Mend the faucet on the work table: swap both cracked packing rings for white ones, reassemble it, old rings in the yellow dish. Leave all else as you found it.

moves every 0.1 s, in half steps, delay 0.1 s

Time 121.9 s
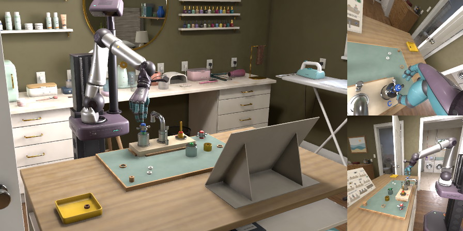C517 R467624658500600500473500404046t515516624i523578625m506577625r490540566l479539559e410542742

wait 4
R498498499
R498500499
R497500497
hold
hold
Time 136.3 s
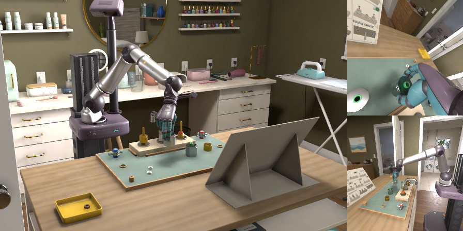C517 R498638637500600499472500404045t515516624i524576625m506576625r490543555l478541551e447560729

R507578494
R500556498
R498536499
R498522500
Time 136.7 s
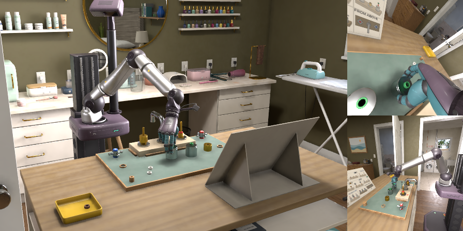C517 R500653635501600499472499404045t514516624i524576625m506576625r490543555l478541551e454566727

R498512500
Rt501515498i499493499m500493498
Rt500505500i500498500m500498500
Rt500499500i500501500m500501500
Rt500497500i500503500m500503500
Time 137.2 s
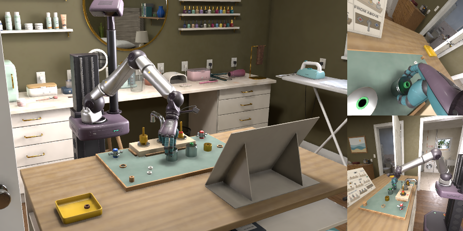C517 R500655635501600499472499404046t514516624i524577625m506577625r490543555l478541551e455567726

Rt500495500i500505500m500505500
Rt501493500i500508500m500508500r500498504l500500503
Rt501495500i500505500m500505500l500499503
Rt501498500r500498507l501498506
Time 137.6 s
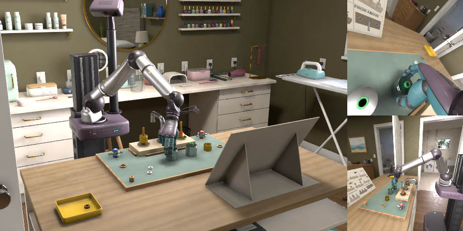C517 R500655635501600499472499404059t514510625i524584626m506584625r490542557l478541552e455567726

Rr500500504l501499504
Rr500500502l500500503
Rr500500502l500500502
Rr500500502
hold
Rr500500502l501500501
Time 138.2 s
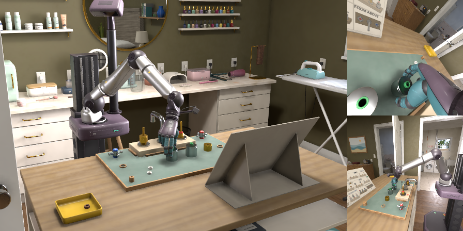C517 R500655635501600499472499404061t515509625i524585625m506585625r490541564l478540558e455567726

hold
R498494500
R496472501r500499501
R496442501500502500500l500499501
R491396504500508500500
R483364513500520500500t500505500i500495500m500495500
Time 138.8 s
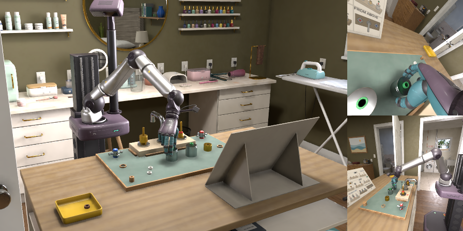C517 R500652635501600499472499404061t515509625i524585625m506585625r490540566l479539559e454566727

R461358526500552500500
R439374544502584500500i500495500m500495500
R418412558502612500500t500499500i500499500m500499500
R408448567502626500500t501505500i500497500m500497500r500500499l501501499
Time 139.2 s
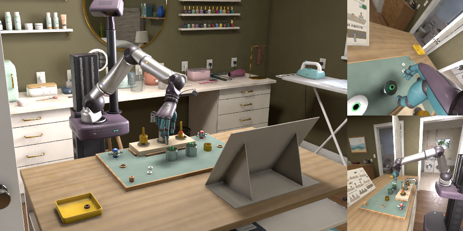C517 R496633637501600499454499411052t515513625i524580625m506580625r490540566l478539560e450561730

R400476571502634500500t500503500i500499500m500499500r501500500l501500500
R399490573502638501500t501507499i500496499m500496499r500500499l500500499
R399496573502640501500t500500499i500499500m500500499r500500501l500500501
R402502570503636503500t500499500i500501500m500501500l500501500
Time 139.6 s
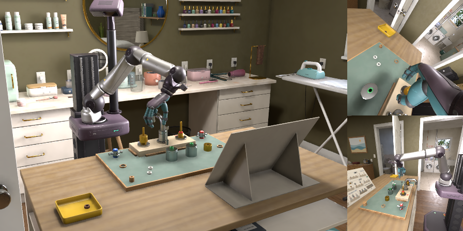C517 R484627646502600499413501450047t515516625i524578625m506578625r490540566l479539560e451563731

R416512561503614503500m500501500l501500500
R435520545503588503500i500501500
R458520529502556501500r500500499
hold
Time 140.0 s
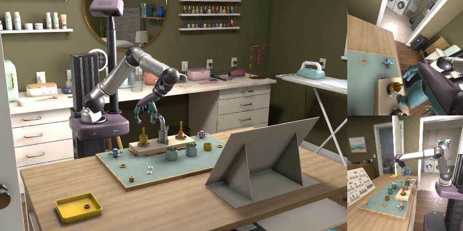C517 R471627656501600499401501514048t515516624i524578625m506578625r490540567l479539560e452564729

hold
hold
hold
hold
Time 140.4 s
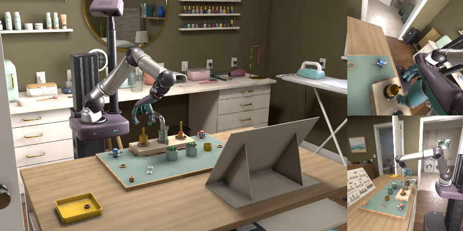C517 R467629658500600500405500532048t515515624i524578625m506578625r490540566l479539559e452564728

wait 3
R498520500500502500500
R498542500500506500500
R498568500500510500500
R500582500500512500500t500505500i500495500m500496500
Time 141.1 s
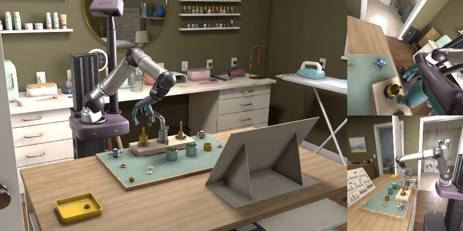C517 R467632658500600500406500533048t515515624i524578625m506578625r490540566l479539559e453565728

R500584500498512500500
R499576502500512500500t500505500i500495500m500496501
R499552502t500504500i500495500m500496501
R497530503500506498500t500504500i500495500m500496500
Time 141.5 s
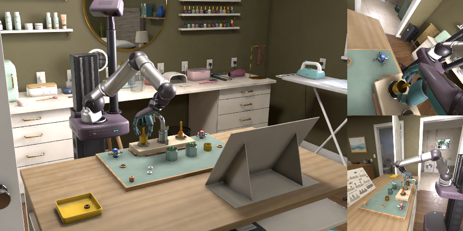C517 R467644658500600500408500539039t515520624i524573625m506574625r490540566l479539559e457569726

Rt500504500i500495500m500494500
Rt500499500i500501500m500494500
R498500500i500501500m500495500
Rt500509498i499496499m500497498
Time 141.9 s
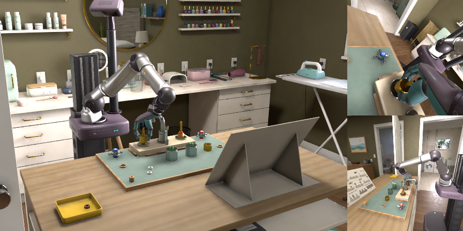C517 R467648658500600500409500541034t515521625i524571626m506568626r490540566l479539559e458570726

Rt502523494i499489497m500492496r500500498l500500498
Rt503532490i498483496m499486494r500500497l500500497
Rt503528491i498485496r500500497
Rt503528491i498485496r500500497l501500497
Rt503529491i498484496r500500497
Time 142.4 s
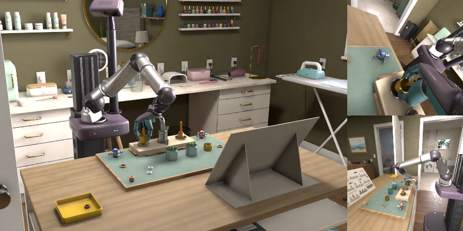C517 R467648658500600500409500541030t515524624i523569625m505568625r490540563l479539557e458570726

Rt504531489i498483495m500485494r500500497l501501498
R498498500500492500500r500500497l500500498
R498498500500454500500t504532488l500500498
R498498500500410500500t504533488i498482495m500484494r500501497l500500498
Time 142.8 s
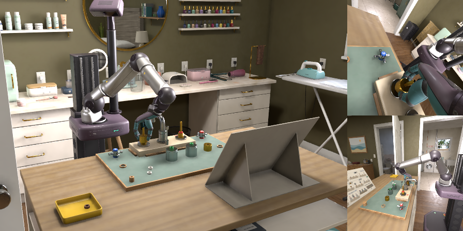C517 R467648658500600500408500540029t515524624i523569625m505568625r490540560l479539554e458570726

R496498501500372500500
R498498500500354500500i498481494l500501499
R498498500499346502500r499501499
R498498500498342500500t503534487l500501499
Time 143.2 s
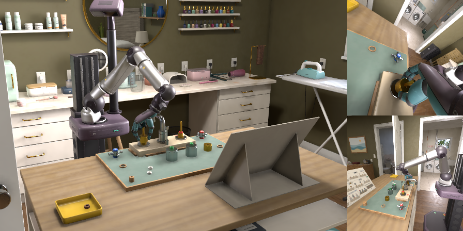C517 R467648658501600500402501480029t515524624i523569625m506567625r491541557l479540552e452563735

R498498500498342500500
R500498500498342500500i499482494r500502499l500501499
R500498500498342500500
R500498502498344500500
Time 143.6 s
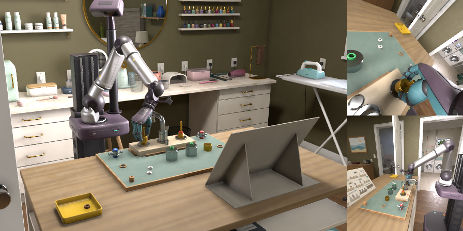C517 R467648658500600500448500415029t515524624i524568625m506567625r490542556l478541551e436551743

R500498502498362500500
R500500502500382500500
R499500504500398498500
R499500502500410498500
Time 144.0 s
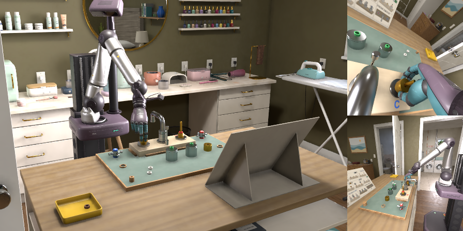C517 R467648658499600501516501401029t515524624i524569625m506567625r490543556l478541551e416543740

R499498502498422499500
R499498502498432499500
R499498502498438499500
R498500500500442500500
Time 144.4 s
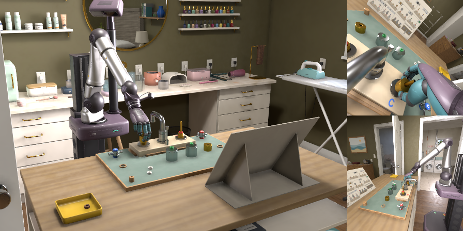C517 R467648658500600500551500414029t514525624i524569625m506568625r490543556l478541551e407541734

R498500500500442500500
R499500502502436500500
R499498502502428500500
R499498502503422497500
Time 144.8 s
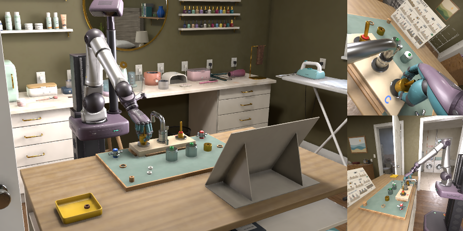C517 R467648658498600499578500437029t514525624i525569625m506568625r490543556l478541551e402541729

R500498502503414497500t505533488i497481494
R500498502503394497500
R500498502503372497500
R499498502503356497500
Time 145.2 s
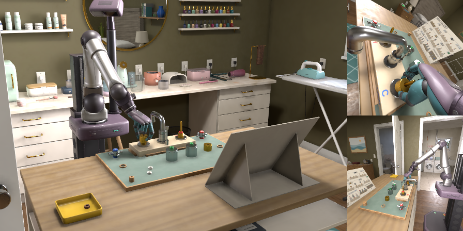C517 R467648658498600499598501478029t515525624i524569625m506568625r490543556l478541551e399542720

R499498502503346497500
R497498503501344498500
R497498503502342500500e538566383
R497498503502342500500
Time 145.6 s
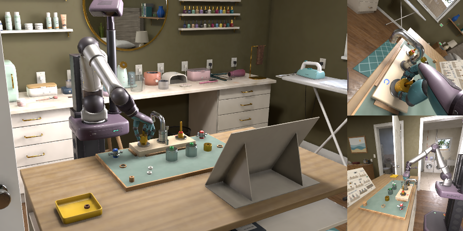C517 R468647658500600499589501545029t515524624i524569625m506567625r490543556l478541551e399549702

R497498503502342501500t503525493i498487497m500489496
R496498501500342502500t501507498i499496499m500497499
R496498501500354502500t500499500i500501500m500501500
R496498501500396502500t500497500i500504500m500504500
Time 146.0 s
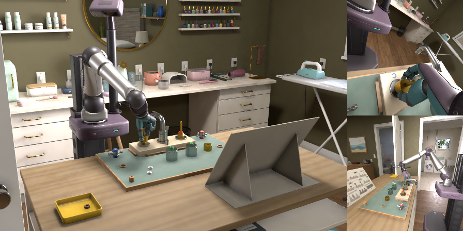C517 R468647658501600499518501598031t515523624i524569625m506568625r490543556l478541551e407559688

R496498501500452502500t500495500i500505500m500506500
R498498500500526502500t500492500i500509500m500510500r500498503l501498503
R498500500500586500500t500494500i500505500m501507500r500498506l500498505
R498500500500628500500t500498500r500499504l500499504
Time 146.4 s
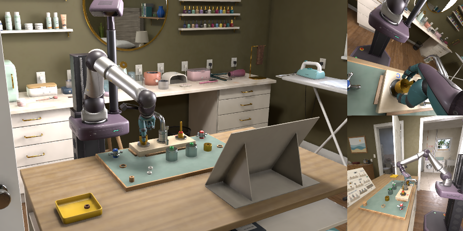C517 R467647658500600499494501600045t515516624i524577625m506576625r490542558l479540552e412563684

R498498500501648498500r500500503l500499505e442440564
R498498500501656498500m500499500r500500502
R498496499501660498500l501500504
R498498499500660498500r500500502l501500502
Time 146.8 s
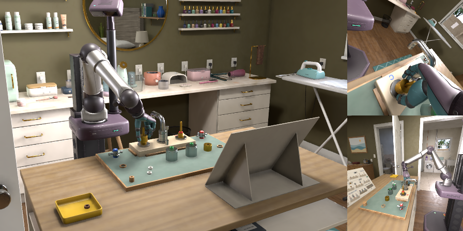C517 R468648659500600500562501579047t515516624i524578625m506578625r490541562l478539558e404555692

R496498499500660498500r500500502
R496498499500660498500r500500502
R496498499500656498500r500500502
R496498499500636498500
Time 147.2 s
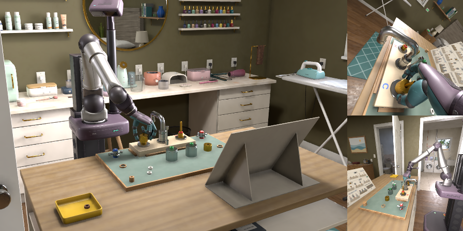C517 R468648659499600500600501509047t515516624i524578625m506577625r490541565l479539559e399546709

R494498500500614498500r500499501
R496498499498594499500
R496496501498584499500
R498496500498574499500
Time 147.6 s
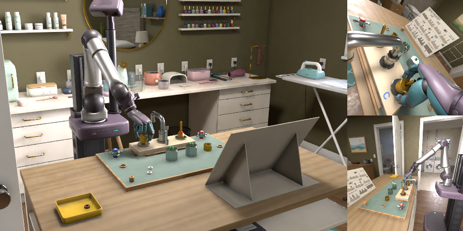C517 R467648658499600501587501451047t515516624i524578625m506577625r490540566l479539559e399542723

R500496502498568499500
R500496500500562498500
R500498502500560498500
R500496500500560498500
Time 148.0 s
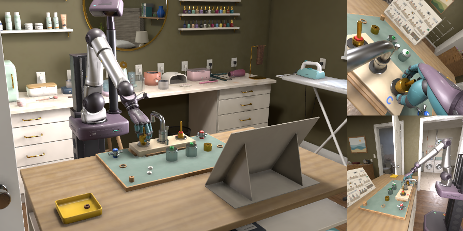C517 R467648658499600500567501426047t515516624i524578625m506577625r490540566l479539559e403541730

R500496500500566498500
R500496498498576499500
R500496498498582499500
R500496498496592501500e573516537
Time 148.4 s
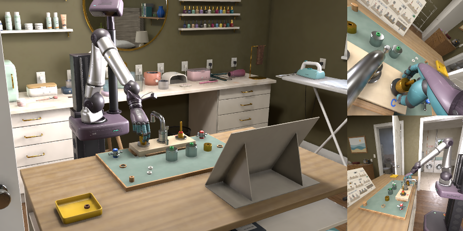C517 R467648659500600501535501406047t515516624i524578625m506577625r490540566l479539559e408541735

R500496498498612500500
R500496498498632500500
R500496500498648500500
R499498502498654500500
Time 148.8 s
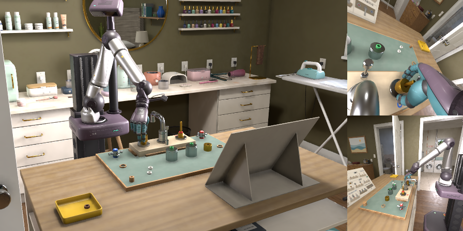C517 R467647658500600501479501402047t515516624i524578625m506577625r490540566l479539559e420544740

R499500504498656500500
R499502504500658500500
R499502504502658500500
R501502504501658498500t500505500i500495500m500495500
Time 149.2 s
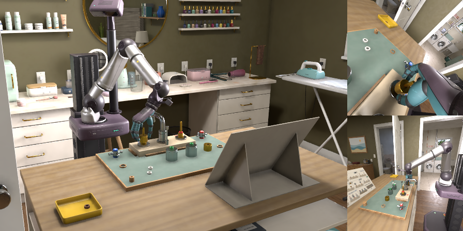C517 R467647658500600499415499448047t515516624i524578625m506577625r490540566l479539559e441554740

R501502504503658497500
R501502504503644497500t500505500i500495500m500495500
R499502502504604499500t500504500i500495500m500495500
Rt500504500i500495500m500495500
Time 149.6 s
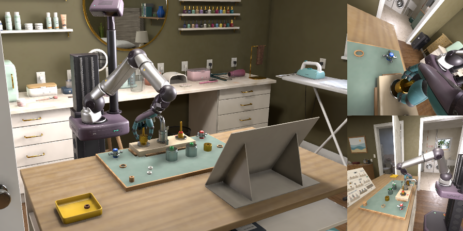C517 R467647658500600498401500516038t515520624i524573625m506572625r490540566l479539559e454566730

Rt500504500i500495500m500495500
R498500500t500502500i500499500m500498500
Rt501516496i499493498m500493497r500501498l500501499
Rt503529491i498487496m499487494r500500497l500500497
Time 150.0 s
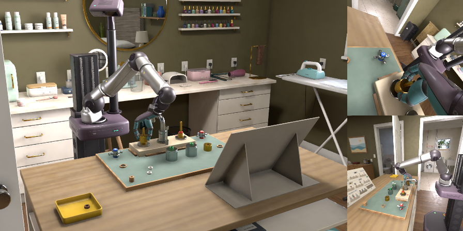C517 R467647658500600499409500541033t515522625i524569626m506569626r490540566l479539559e457569725

R498500500500488498500t504535487i498483495m499483493r500500497
R498500500500446500500t504533488r500500497l501500497
R496498501500402500500t504534487i497482494m500483493r500500497
R496498501500368500500r500500497l501501498
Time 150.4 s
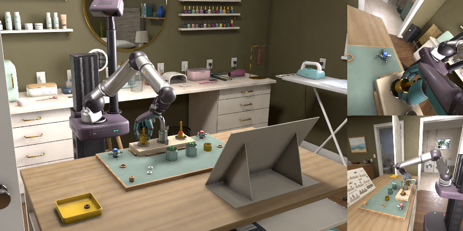C517 R468647658500600500404500530029t515525624i525568625m506568625r490540562l479539556e456568726

R496498501500350500500r500500497l500500498
R498498500500344500500
R498498500499342502500r500501497l500500498
R498498500499342502500
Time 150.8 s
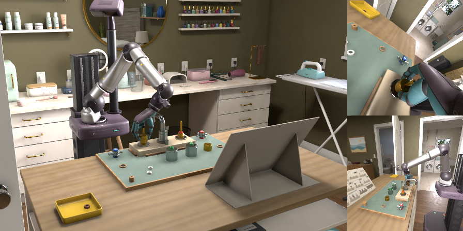C517 R467647658501600500406501466029t515524624i524568625m506568625r490540559l479539554e447558737

R498498500498342500500
R499498502500342500500i498483495r499501499l500501499
R499498502500348500500
R499498502498366500500
